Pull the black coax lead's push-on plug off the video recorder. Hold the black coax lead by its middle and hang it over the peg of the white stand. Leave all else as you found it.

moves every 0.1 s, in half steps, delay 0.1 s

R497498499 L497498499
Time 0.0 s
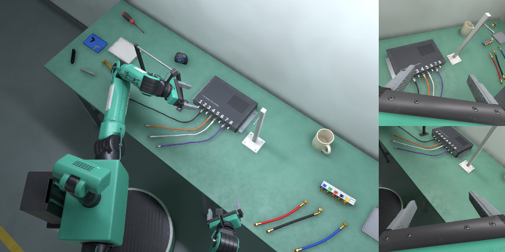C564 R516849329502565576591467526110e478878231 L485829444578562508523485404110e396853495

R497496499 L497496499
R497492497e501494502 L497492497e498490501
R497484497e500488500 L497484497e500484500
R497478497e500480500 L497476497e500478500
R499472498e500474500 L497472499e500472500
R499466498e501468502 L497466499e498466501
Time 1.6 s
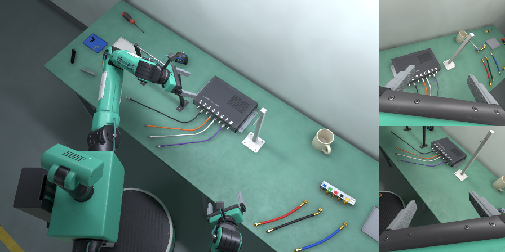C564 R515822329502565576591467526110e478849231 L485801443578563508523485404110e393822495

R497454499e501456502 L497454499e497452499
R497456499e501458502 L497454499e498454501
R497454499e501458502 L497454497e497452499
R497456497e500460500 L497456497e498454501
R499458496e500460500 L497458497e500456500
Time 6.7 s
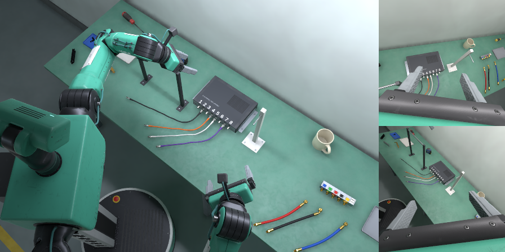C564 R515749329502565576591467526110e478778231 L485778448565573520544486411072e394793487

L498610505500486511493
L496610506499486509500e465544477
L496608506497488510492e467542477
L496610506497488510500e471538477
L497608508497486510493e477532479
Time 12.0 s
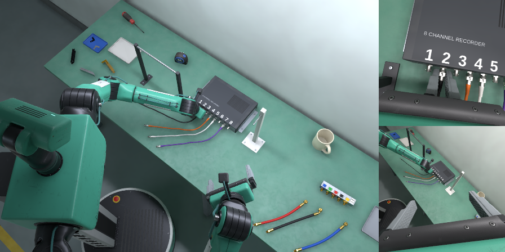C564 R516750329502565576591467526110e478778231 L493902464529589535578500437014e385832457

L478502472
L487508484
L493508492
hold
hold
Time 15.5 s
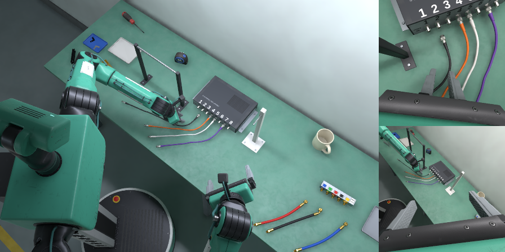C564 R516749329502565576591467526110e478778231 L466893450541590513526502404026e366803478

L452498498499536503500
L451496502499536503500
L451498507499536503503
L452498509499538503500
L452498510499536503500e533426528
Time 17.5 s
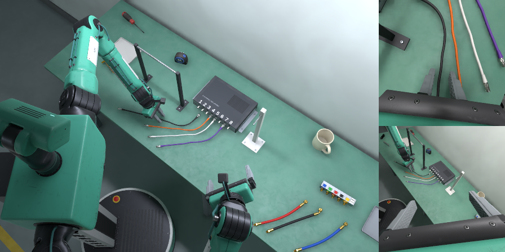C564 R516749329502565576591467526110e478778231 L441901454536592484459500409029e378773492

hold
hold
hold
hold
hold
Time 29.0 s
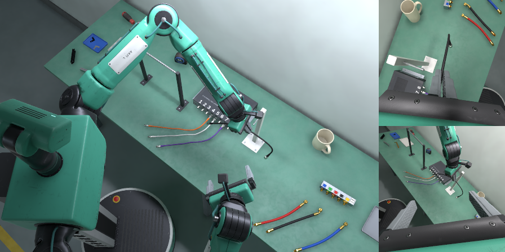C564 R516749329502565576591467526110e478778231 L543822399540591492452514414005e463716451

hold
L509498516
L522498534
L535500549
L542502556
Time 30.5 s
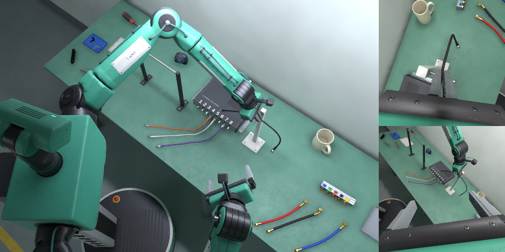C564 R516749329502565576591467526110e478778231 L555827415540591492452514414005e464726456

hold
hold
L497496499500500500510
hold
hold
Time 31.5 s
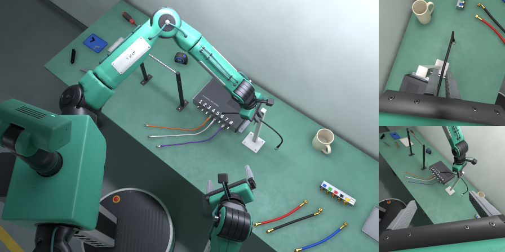C564 R516749329502565576591467526110e478778231 L555825415540591492452514414015e462724457

L461442477502500499516
L434452464
L412468453500500500515
L404478448
L409480450500500500506
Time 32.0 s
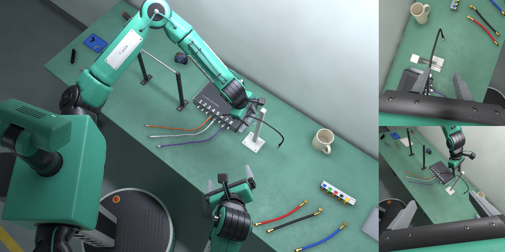C564 R515749329502565576591467526110e478778231 L540814406541591493452515414053e454712459

L428484460
L448488473
L473494485
hold
hold
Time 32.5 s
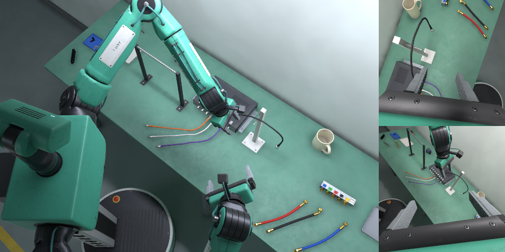C564 R516749328502565576591467526110e478778231 L526811399541591493452515414059e451708459

hold
hold
hold
hold
hold
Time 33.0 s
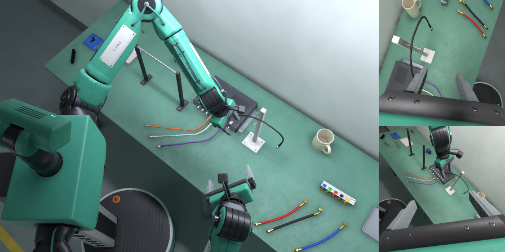C564 R516749329502565576591467526110e478778231 L526811399541591493452515414059e451708459

hold
hold
hold
hold
hold
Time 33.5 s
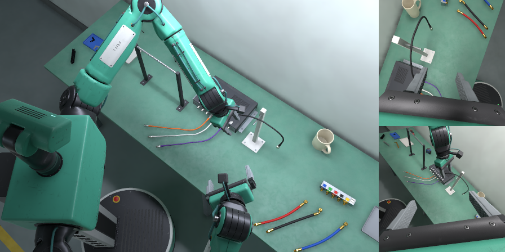C564 R516749329502565576591467526110e478778231 L527811399541591493452515414059e451708459

hold
hold
hold
hold
hold
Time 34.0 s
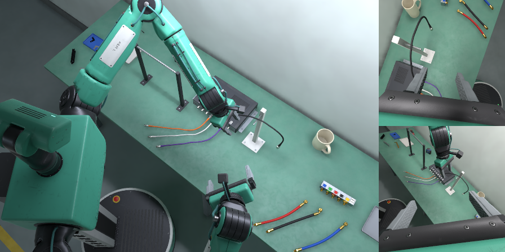C564 R516749329502565576591467526110e478778231 L527811399541591493452515414059e451708459

hold
hold
hold
hold
hold
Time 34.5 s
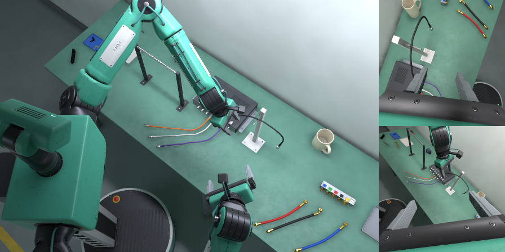C564 R516749329502565576591467526110e478778231 L527811399541591493452515414059e451708459

hold
hold
hold
hold
hold
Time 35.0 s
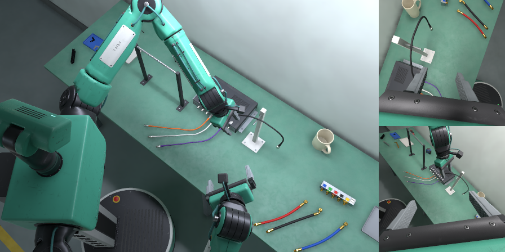C564 R516749329502565576591467526110e478778231 L527811399541591493452515414059e451708459

done
